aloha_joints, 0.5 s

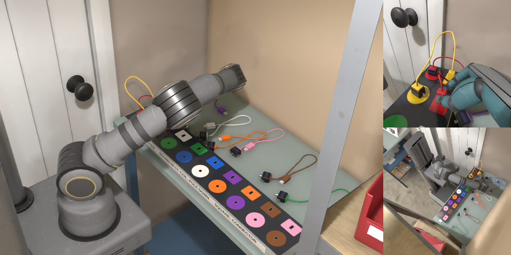R joints 30 52 51 83 9 83 -62, 405 139 925, -64 2 -77, 3 100 0, 0, tips 14 30 104, 13 49 105, 6 38 53. Torso joints 506. Base. Camera -252 -778 1838, 48 59 -65, 78 -62 1
[0.527, 0.912, 0.885, 1.451, 0.153, 1.444, -1.083, 0.01, 0.014, 0.030, 0.104, 0.013, 0.049, 0.105, 0.006, 0.038, 0.053, 0.506, 0.000, 0.000, 0.000]

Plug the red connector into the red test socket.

[0.534, 0.905, 0.885, 1.474, 0.152, 1.427, -1.090, 0.00, 0.015, 0.044, 0.099, 0.015, 0.035, 0.100, 0.006, 0.038, 0.053, 0.506, 0.000, 0.000, 0.000]
